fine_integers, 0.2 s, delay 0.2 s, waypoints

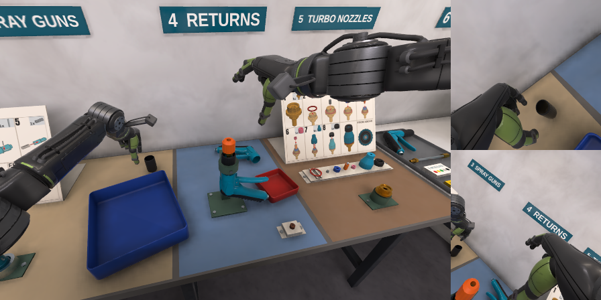R 520 -159 1119, 55 19 -81, 77 27 58, 96, tips 15 -12 123, 23 106 124, 6 106 126, -10 40 66, -21 40 59. L 715 174 865, 0 1 -100, -100 -1 0, 35, tips 15 -13 124, 15 -81 126, 6 -44 74, -10 -41 66, -22 -39 59. Base. Head -11 35. Camera 109 -18 1283, 80 -16 -58, -20 -98 0
52008,-15910,111862,15581,21944,7054,9600,1538,-1220,12275,2350,10612,12391,598,10581,12571,-979,4025,6602,-2120,3958,5908,71478,17396,86481,-22291,22053,124,3463,1465,-1262,12403,1518,-8084,12571,636,-4367,7444,-968,-4060,6557,-2171,-3902,5944,0,0,0,-1993,6196

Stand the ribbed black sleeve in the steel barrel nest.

52033,-15911,111850,15591,21943,7084,9600,1544,-1232,12271,2356,10617,12389,597,10602,12568,-983,4033,6569,-2186,3964,5859,72088,15313,86429,-22279,22058,111,3452,1462,-1297,12401,1521,-8063,12570,637,-4369,7456,-970,-4065,6567,-2153,-3894,5941,17,-69,0,-1853,6278
